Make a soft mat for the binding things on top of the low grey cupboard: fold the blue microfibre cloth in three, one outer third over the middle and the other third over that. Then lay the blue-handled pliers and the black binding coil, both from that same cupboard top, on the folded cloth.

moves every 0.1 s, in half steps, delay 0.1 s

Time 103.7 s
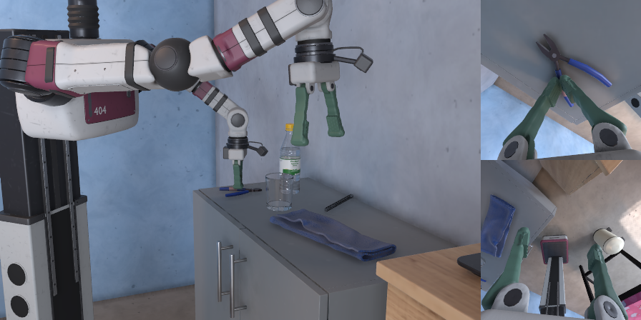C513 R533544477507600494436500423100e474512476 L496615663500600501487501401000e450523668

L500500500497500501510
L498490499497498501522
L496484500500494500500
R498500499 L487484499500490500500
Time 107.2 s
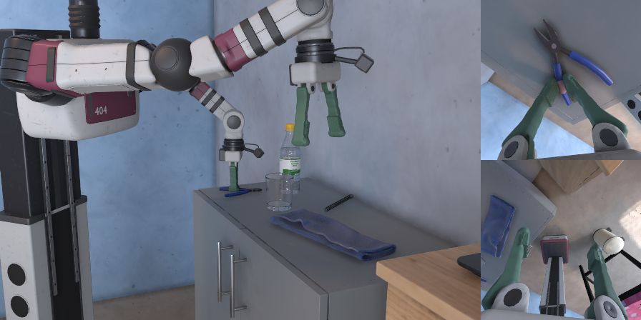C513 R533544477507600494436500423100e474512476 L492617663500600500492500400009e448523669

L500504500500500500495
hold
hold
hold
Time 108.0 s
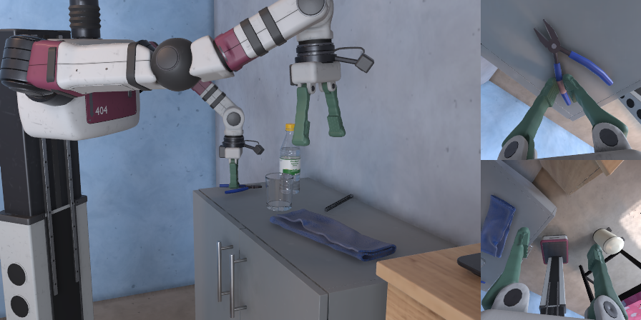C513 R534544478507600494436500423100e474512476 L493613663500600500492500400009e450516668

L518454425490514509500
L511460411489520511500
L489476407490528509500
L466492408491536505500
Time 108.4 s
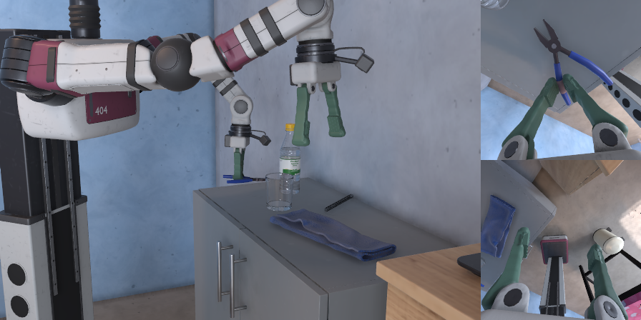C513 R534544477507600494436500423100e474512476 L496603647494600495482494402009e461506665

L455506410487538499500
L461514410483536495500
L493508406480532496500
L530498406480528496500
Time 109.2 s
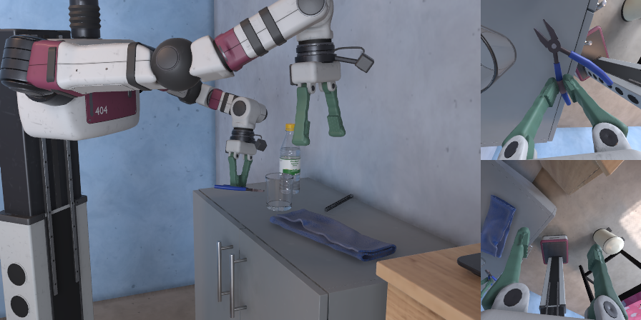C513 R534544478507600494436500423100e474512476 L498601609490597477439476424009e461540662

L586480445496532490500
L589490448501532487500
L590502450506532485500
L590512455511534483500
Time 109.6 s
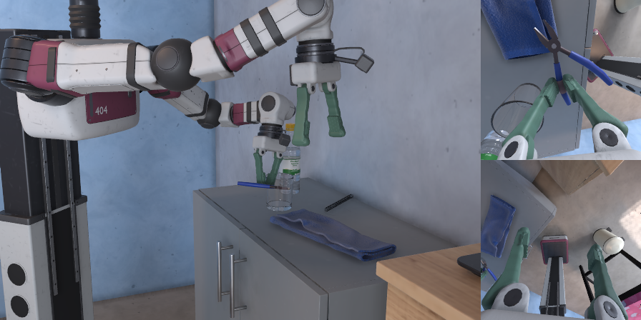C513 R534544478507600494436500423100e474512476 L517597596489596476422477442009e477555646

L584524459516534483500
L575530464520532482500
L561532473521530485500
L546532482520526489500
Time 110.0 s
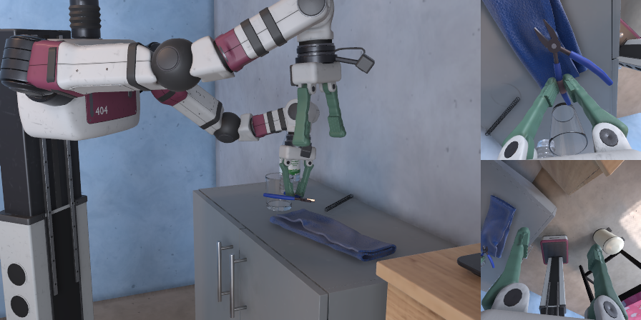C513 R534544478507600494436500423100e474512477 L535602587495599488407491463009e490562626

L530532491515516491500
L517532496509506495500
L509534499503502497500
L504532502501500498510
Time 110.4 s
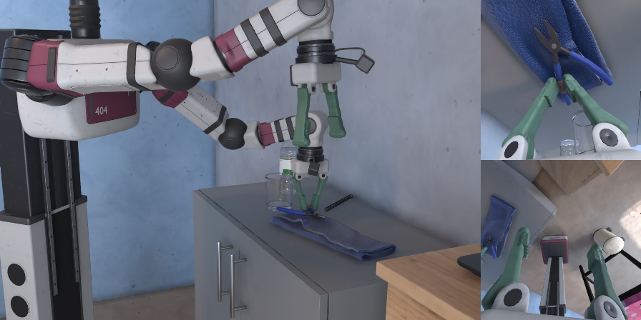C513 R534544478507600494436500423100e474512477 L542609583499600500403499475009e493564615

L499520502501500498509
L500506500
L500500500
hold
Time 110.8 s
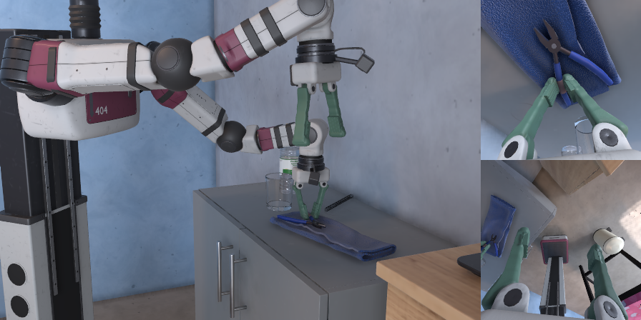C513 R534544478507600494436500423100e474512477 L543613583500600501403500476009e492565614

hold
L499500502500500500508
hold
hold
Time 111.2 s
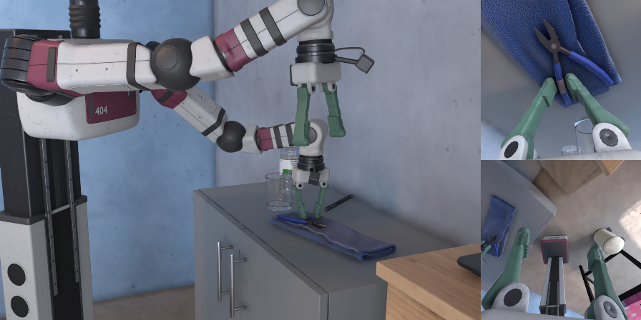C513 R534544478507600494436500423100e474512476 L543613584500600500403500476018e492565614

hold
hold
hold
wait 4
L500476500
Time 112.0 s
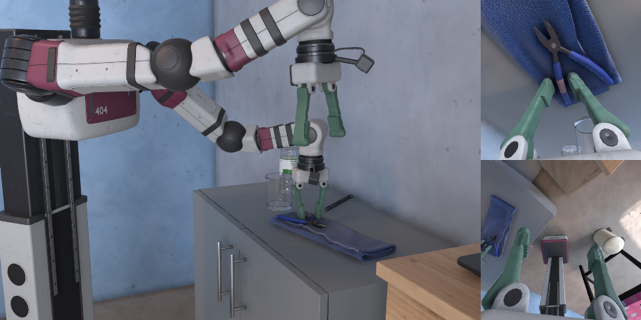C513 R534544478507600494436500423100e474512476 L543613584500600501403500476026e492565615

L501456503500498500503
L505456509498492499500
L509468515499484502500
L509480515499474502500
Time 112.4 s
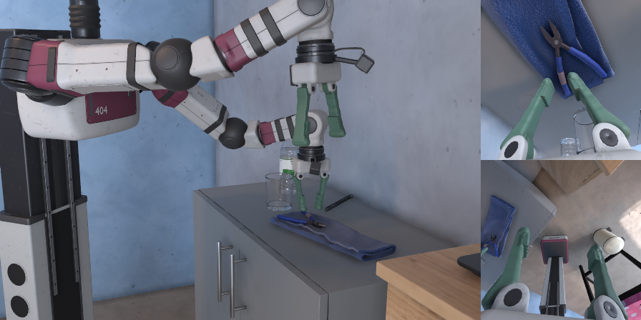C513 R534544478507600494436500423100e474512476 L543606585501600500404501473026e494563616

L507490514500462500500
L507494514500456500500
L510494517500456500500
L511496520500458500500
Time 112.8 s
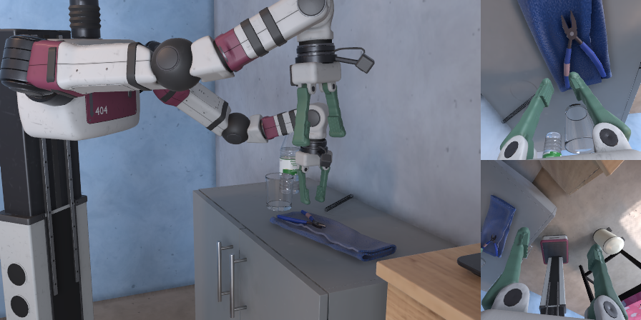C513 R534544478507600494436500423100e474512477 L545603588500600500414500449029e495560618

L511498520500458500500
L511498520500458500503
L513496521500456500500
L513496521501456498500
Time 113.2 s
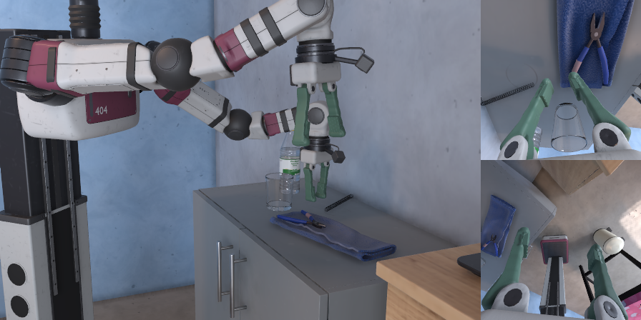C513 R534544478507600494436500423100e474512476 L548603592500600500435500424029e496558620

L511498520501458498500
L511500522500458500500
L512500522500458500500
L513500521501458498500
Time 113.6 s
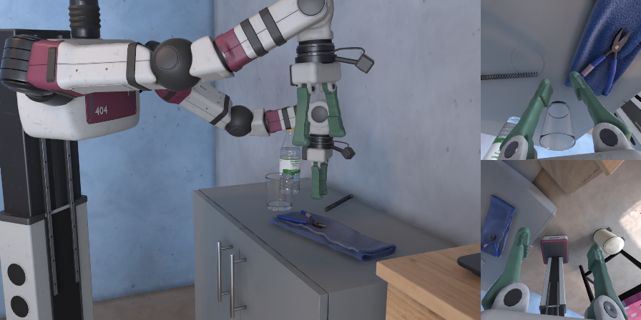C513 R534544478507600494436500423100e474512476 L551602597500600500464500407032e497555622

L511500520502456496500
L511502520502456496500
L512502522502458496500
L512502522502458494500
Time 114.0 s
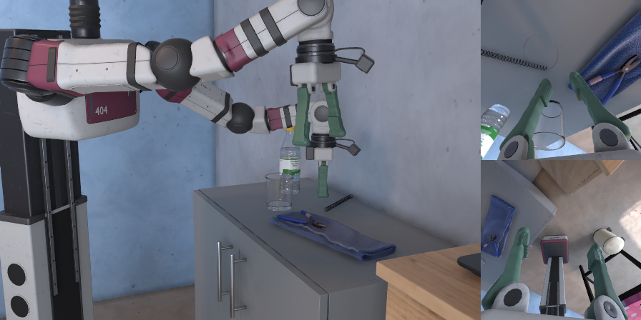C513 R534544478507600494436500423100e474512476 L553602601502600501496501400032e497554624

L511504520502458494500
L511504520502458494500
L512504522502458494500
L512506522502456494500
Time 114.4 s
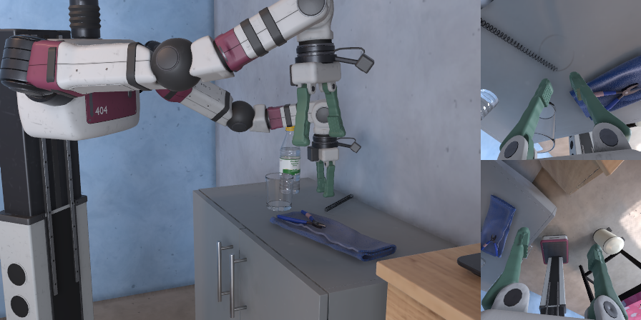C513 R534544478507600494436500423100e474512476 L556603606505600503529502404032e498553625

L513506521502456494500
L513504521502458494500
L511504520502458494500
L511506520502458494500
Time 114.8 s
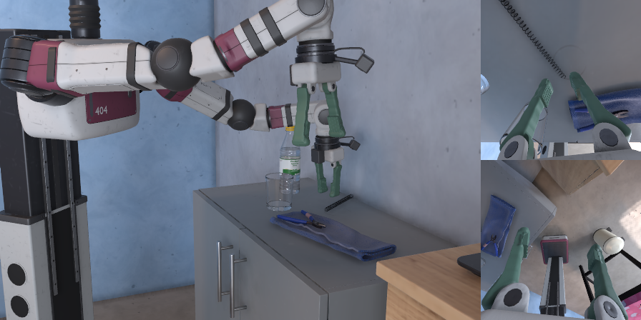C513 R534544478507600494436500423100e474512476 L559605611507600507558502419032e498552625

L511504520502462494500
L508502516502470496500
L506502511502478496500
L502502505501488498500
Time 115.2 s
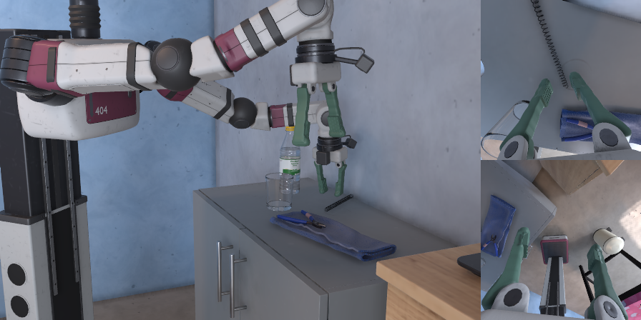C513 R534544478507600494436500423100e474512476 L561606615508599510579500439032e499550625

hold
L500500500
hold
hold
L506514507509500495500
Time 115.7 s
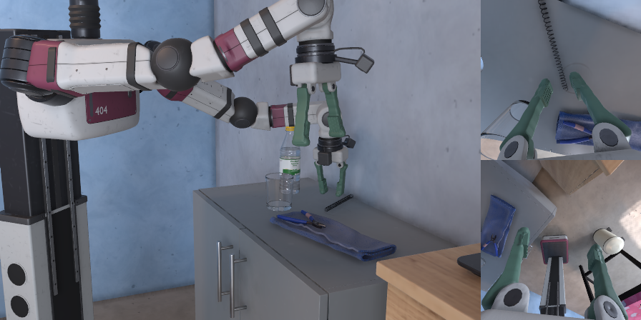C513 R534544478507600494436500423100e474512476 L562606616508599511582500443032e499550624

L510528513515500491500
L510534513512500492500
L509532510507500494500
L506530507
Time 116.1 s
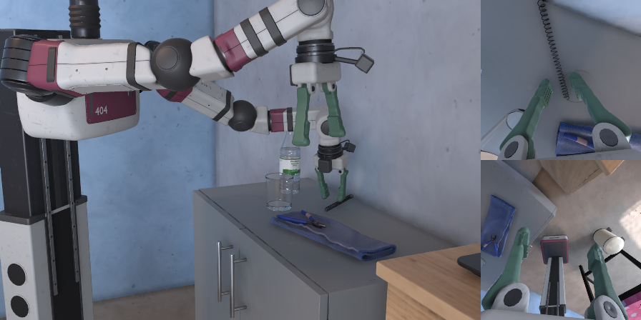C513 R534544478507600494436500423100e474512476 L564611618512598518582500443032e499552623

L501526503503500499491
L499514502
L500506500
hold
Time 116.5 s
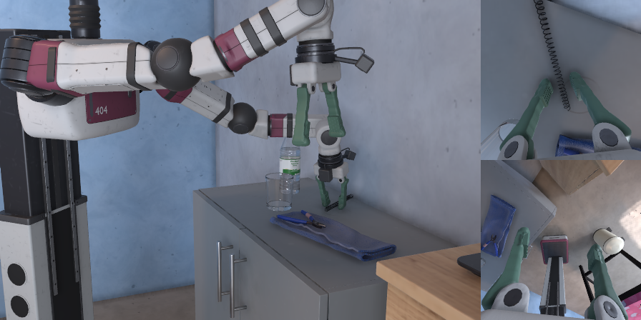C513 R534544478507600494436500423100e474512476 L564616619514597520582500443032e499554621

hold
R502500501 L501504503500500500491
hold
hold
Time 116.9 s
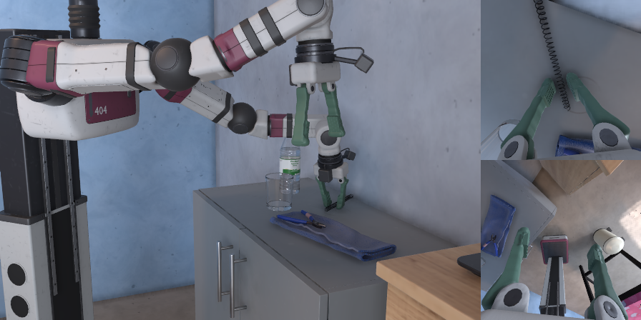C513 R533544478507600494436500423100e474512476 L564616619514597520582500443019e499554621

L500504500
L500504500500500500494
hold
hold
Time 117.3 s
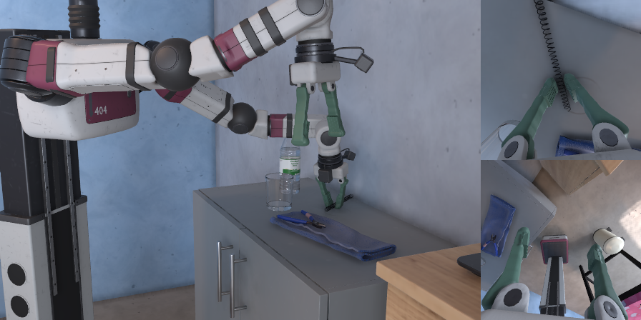C513 R533544478507600494436500423100e474512476 L564616619514597520582500443012e499554621

hold
hold
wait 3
L497484492
L492466484500502500500
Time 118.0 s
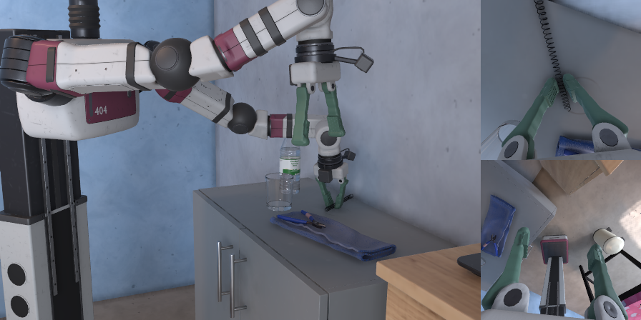C513 R533544478507600494436500423100e474512476 L564616619514597520582500443011e499554621

L492462477500510500500
L492470473499518502500
L494480467498528504500
L498488462498538504500
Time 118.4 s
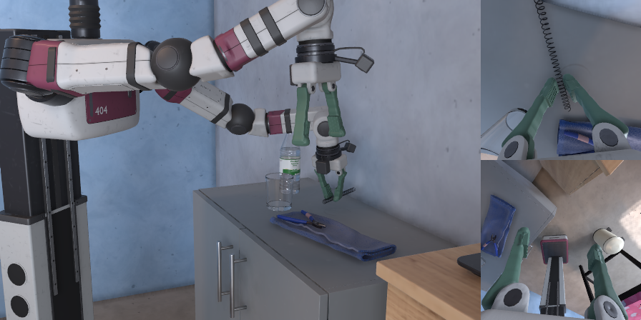C513 R533544478507600494436500423100e474511476 L563609613515597519576500435011e497554623

L500490459498542504500
L496492457498544504500
L497492455497544501500
L497492455497542501500
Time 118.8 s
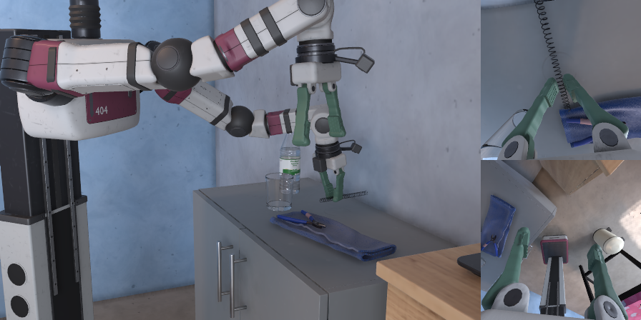C513 R534544478507600494436500423100e474512476 L562607604518598512551501414011e497556621

L497490455498542504500
L497492455498542504500
L497494455498542504500
L497496455498544504500
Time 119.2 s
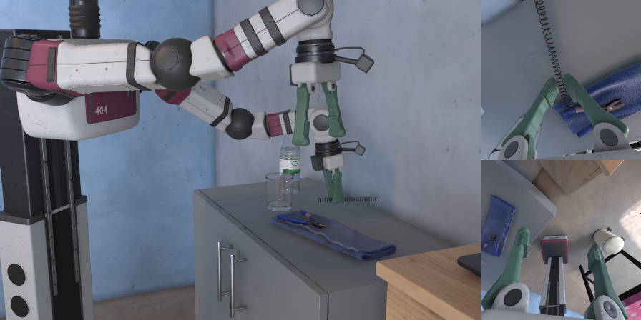C513 R534544478507600494436500423100e474512476 L561605594519598505521501402011e497557619

L495496455497544501500
L494496456497542501500
L496498457498542499500
L497500455498542499500
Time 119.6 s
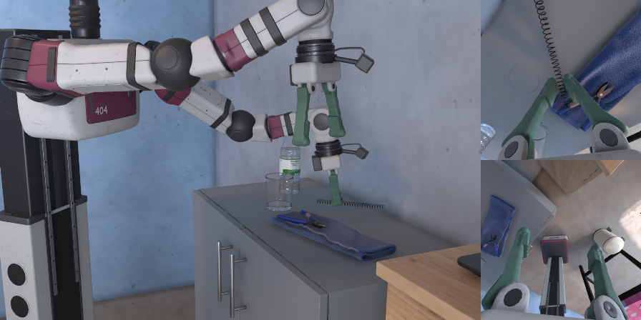C513 R534544478507600494436500423100e474512476 L560604584518598498488500401011e498558615

L497500455499542497500
L497500455497542497500
L497502455497544497500
L497504455499544497500
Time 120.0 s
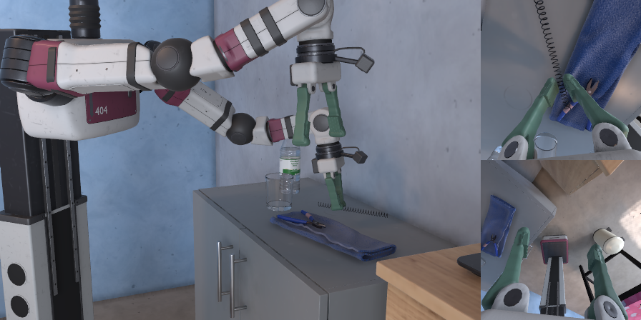C513 R534544478507600494436500423100e474512476 L560605575518598490457499410011e499559610

L497504455499542497500
L495504455499542497500
L496502457499542497500
L495504459497542497500
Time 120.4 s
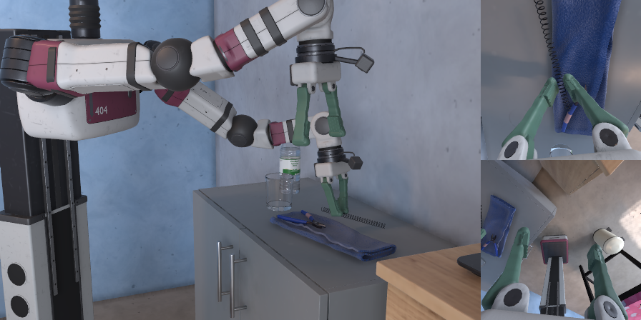C513 R534544478507600494436500423100e474512476 L559606565515598484430500429011e499560605

L497504466497540497500
L497506475499536497500
L497512481500522500500
L499520482500508500500
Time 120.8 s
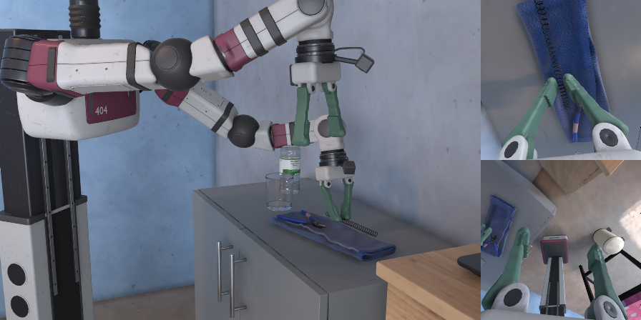C513 R534544478507600494436500423100e474512476 L558607558512597479413500452011e500559600

L500528489
L500532496500500500507
L498520499
L500506500
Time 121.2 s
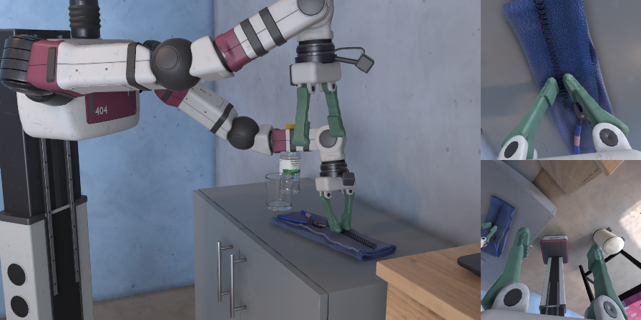C513 R534544478507600494436500423100e474512476 L558613556511597479412500453012e500560597

hold
L500500500500500500509
hold
hold
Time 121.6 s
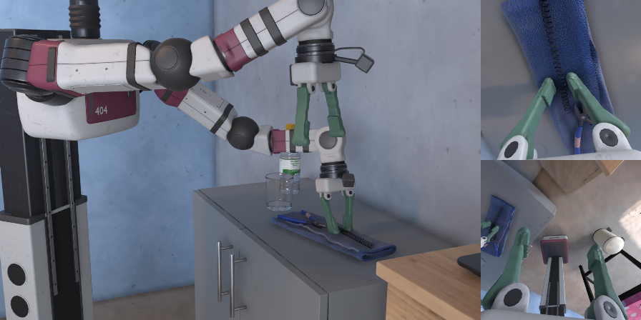C513 R534544478507600494436500423100e474512476 L558613556511597479412500453025e500560597

hold
hold
hold
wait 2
L498480504
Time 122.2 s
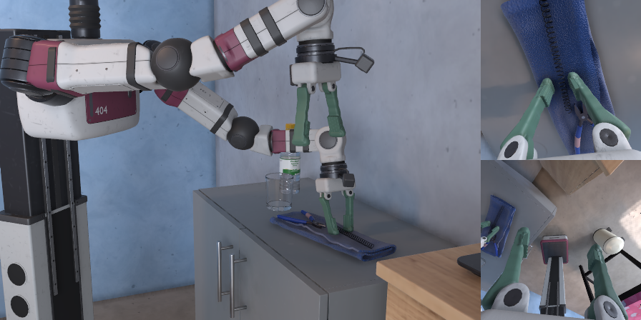C513 R534544478507600494436500423100e474512476 L558613556511597479412500453026e500560597

L500460506500500500504
L507448516
L513442525502500501511
L525442539506500502500
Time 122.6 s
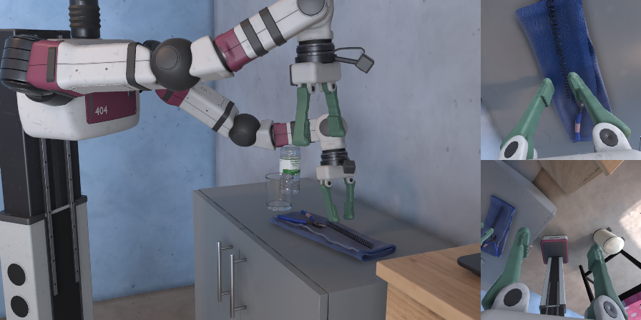C513 R534544478507600494436500423100e474512476 L559604559512597479412500453026e501559600

L532446548508500506513
L530456543507500505500
L522470531506500502500
L510486517
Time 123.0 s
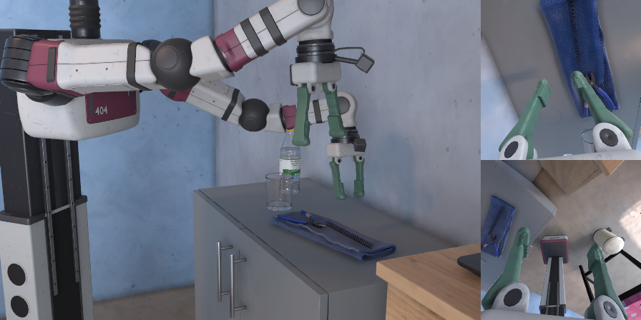C513 R534544478507600494436500423100e474512476 L565594567508598484412500453040e507549602

hold
L500500500
hold
hold
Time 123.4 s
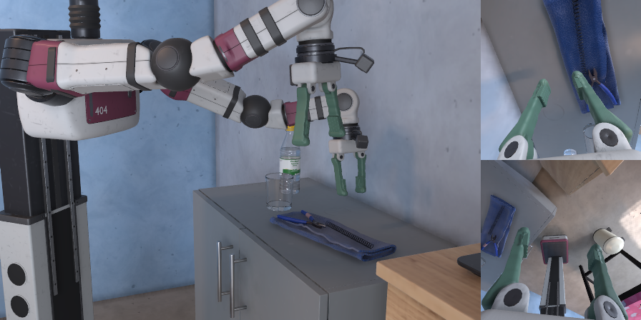C513 R534544478507600494436500423100e474512476 L566593569508598485412500453040e508547603

hold
hold
hold
hold
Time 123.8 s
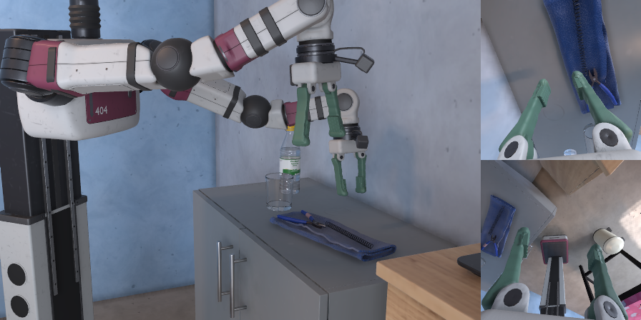C513 R534544478507600494436500423100e474512476 L566593569508598485412500453040e508547602

hold
hold
hold
hold
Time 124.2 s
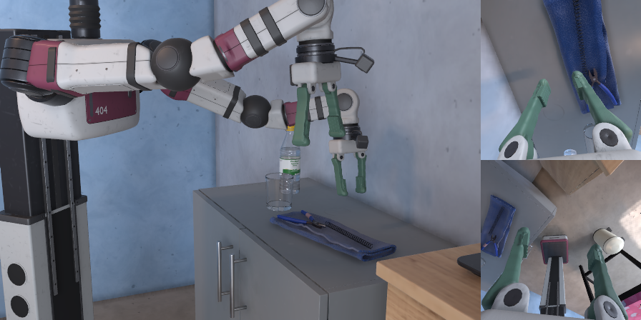C513 R534544478507600494436500423100e474512476 L566593569508598485412500453040e508547602

hold
hold
hold
hold
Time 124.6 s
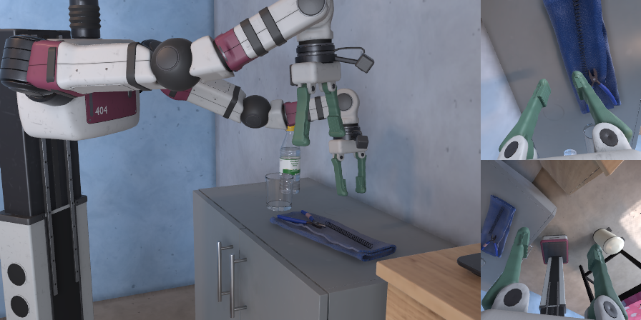C513 R534544478507600494436500423100e474512476 L566593569508598485412500453040e508547602

hold
hold
hold
hold
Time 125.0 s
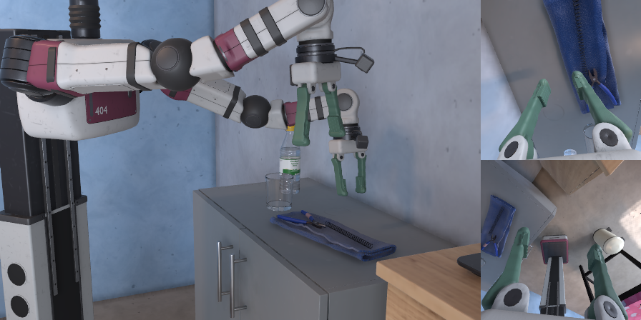C513 R534544478507600494436500423100e474512476 L566593569508598485412500453040e508547602

done
